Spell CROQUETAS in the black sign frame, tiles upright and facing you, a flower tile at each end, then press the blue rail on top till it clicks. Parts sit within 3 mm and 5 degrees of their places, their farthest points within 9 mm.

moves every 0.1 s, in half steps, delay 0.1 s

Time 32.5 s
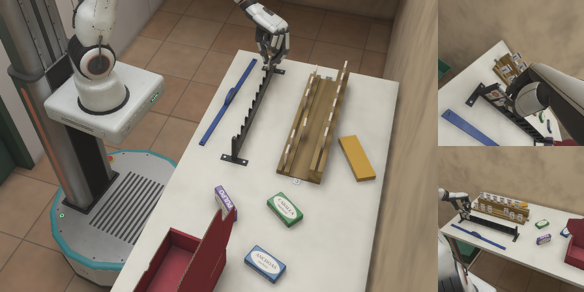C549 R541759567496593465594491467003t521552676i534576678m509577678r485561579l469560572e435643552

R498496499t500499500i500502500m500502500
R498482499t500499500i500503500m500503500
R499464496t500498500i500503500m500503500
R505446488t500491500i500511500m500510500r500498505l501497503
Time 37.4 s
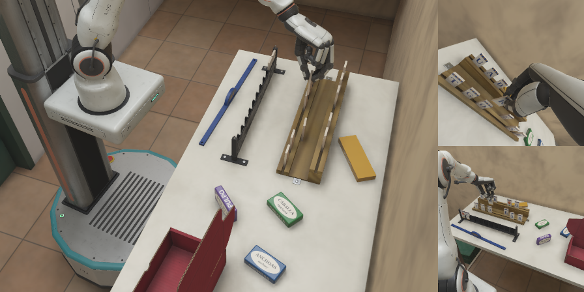C549 R565743532498593465595490470002t521553676i534575679m509576677r486558581l469559573e440643541

R421492574
R418496571
R417500567501502502500r500502499
R422506562
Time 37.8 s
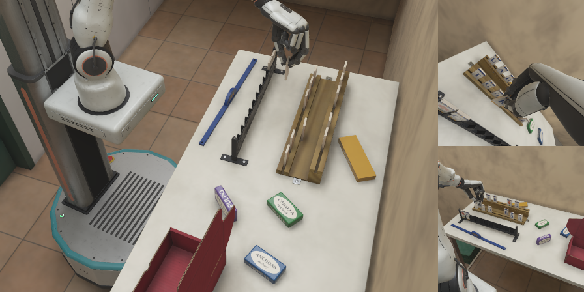C549 R548742548499593464595490469002t521553676i534575679m509576677r486560580l469560572e428639543

R431510551
R449512533
R471510516
R487510506
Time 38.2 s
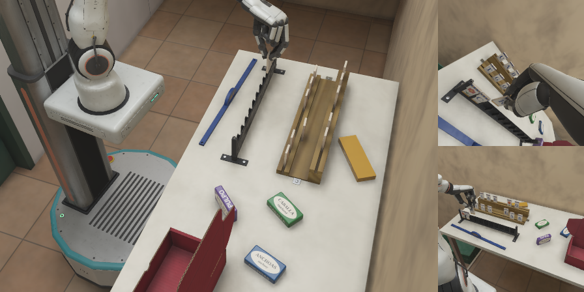C549 R538744556499593464595489469002t521553676i534575679m509576677r486561579l469560572e423638544

R496506501
hold
R498498499501500502500
hold
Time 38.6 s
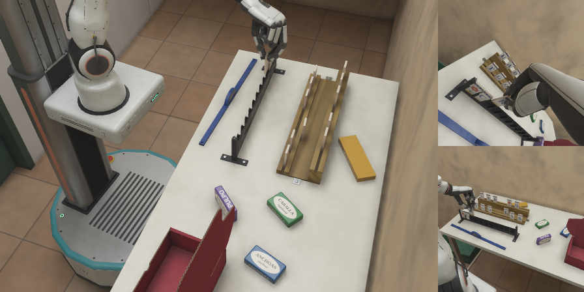C549 R537745556497593464595491469002t521553676i534575679m509576677r486561579l469560572e424638544

hold
hold
R500502500502502499500
R500506500502504499500
R499508502502506499500
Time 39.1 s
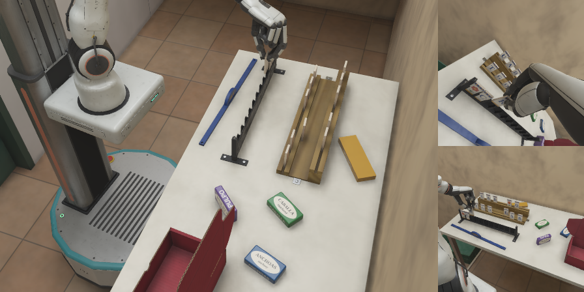C549 R537746557497594465594491468002t521553676i534575679m509576677r486561579l469560572e424638544

R499508502
R498508501
R499508498
R501508498
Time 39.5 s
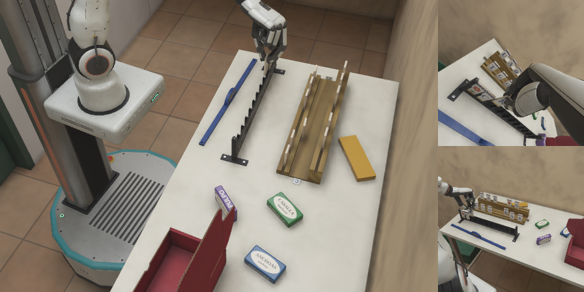C549 R537748557496594466594491466002t521553676i534575679m509576677r486561579l469560572e426638545

R501508498
R499508498
R498508499
R498508499
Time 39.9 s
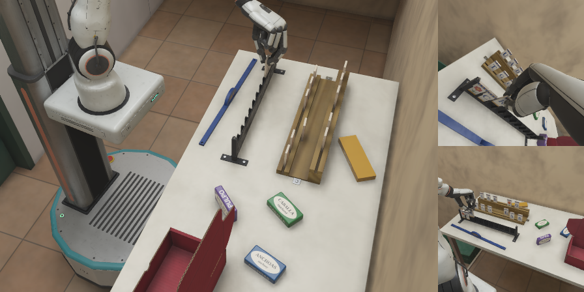C549 R538750557496594466594491466002t521553676i534575679m509576677r486561579l469560572e427639546

R498508499
R498508499
R498508499
R498510499
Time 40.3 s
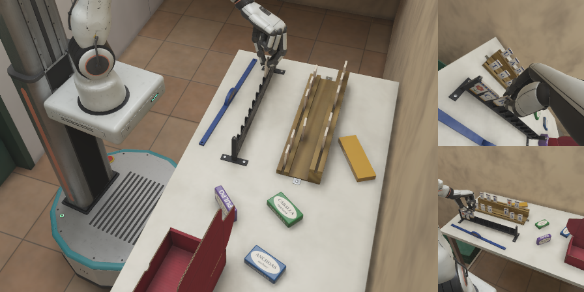C549 R538752557496594466594491466001t521553676i534575679m509576677r486561579l469560572e428639546

R498510499
R498508499
R498508501
R498508501
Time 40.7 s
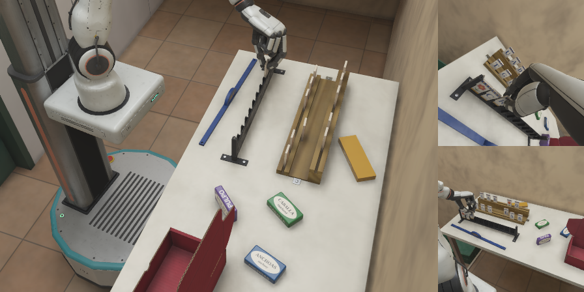C549 R538754557496594466594491466001t521553676i534575679m509576677r486561579l469560572e428639546

R498510499
R498508499
R498508499
R498508499
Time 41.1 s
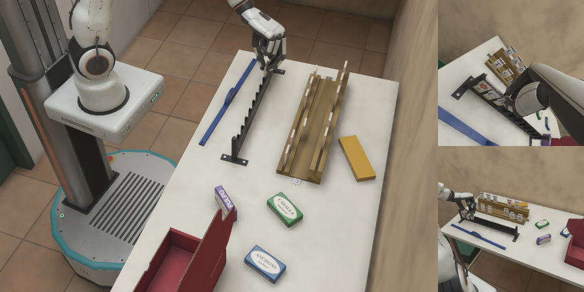C549 R537757557496594466594491466001t521553676i534575679m509576677r486561579l469560572e430640547

R498508499
R498508499
R498506499
hold
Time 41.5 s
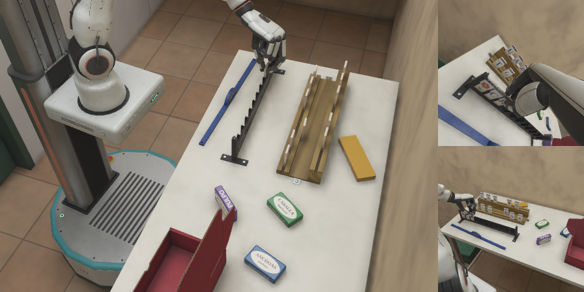C549 R538759557496594466594491466001t521553676i534575679m509576677r486561579l469560572e431640548

R498500499
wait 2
R498500501t501508498i499495498m500497499
Rt500501500i500499500m500499500
R498500499t500499500i500501500m500501500
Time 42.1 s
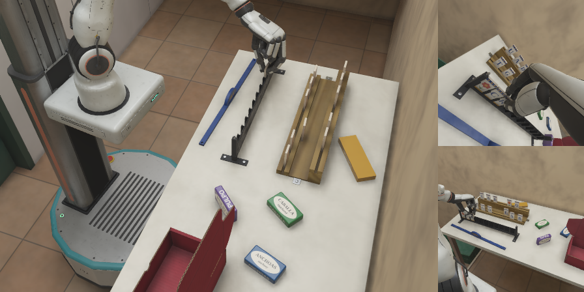C549 R538759557496594466594491466003t521552677i534576679m509577678r486561579l469560572e431640548

R498498499t500499500i500502500m500502500
R498484499t500498500i500502500m500502500
R498462499t500497500i500503500m500503500
R499430498t500493500i500512500m500508500r500499502l500499502
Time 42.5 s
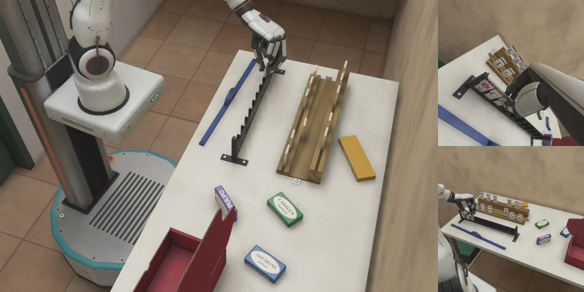C549 R537756557496594466594491466008t521550677i534578679m509579678r486561579l469560572e429640547

R501404496t500491500i500516501m500511500r500497509l501497508
R505394488t500494500i500510499m500510500r500498506l501498506
R510400483r500496506l501498508
R517422472r500497505l501499506
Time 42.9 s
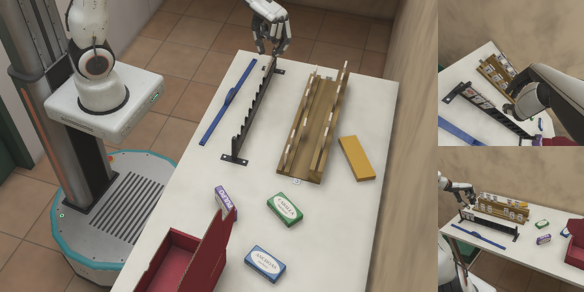C549 R539735555497594466594491466027t521542677i534591678m509591678r486558587l469557579e421637542

R525450464
R538486452498498501500r500500503
R553512445r500501502l500500501
R562538441r500501502
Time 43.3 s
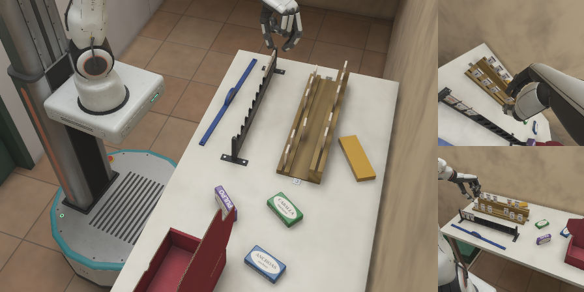C549 R547730546496594466594492467028t521542677i534591678m509591678r486556592l470556584e424638541

R567556442499498498500r500501502
R568568447
R566574454499498496500
R555576466
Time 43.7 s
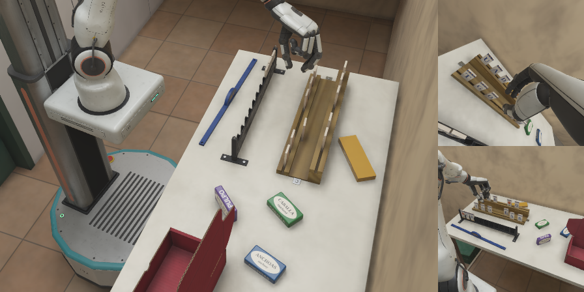C549 R562744534496594465594493468028t521542677i534591678m509591678r486557593l469556584e439643542

R541572476
R523558487
R509538493
R500516500
